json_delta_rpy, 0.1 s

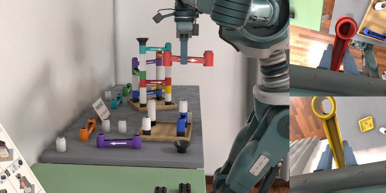R 286 -745 360, 0 0 -100, 100 0 0, 23. L 290 240 325, 0 0 -100, 2 -100 0, 23. Base. Camera 265 1495 486, 12 -97 -22, -99 -12 -1

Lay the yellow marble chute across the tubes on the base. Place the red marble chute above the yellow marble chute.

{"right": {"grip": 0.00}, "left": {"grip": 0.00}, "base": {"forward": 2.0, "left": -1.4, "turn_left": 0.0}}
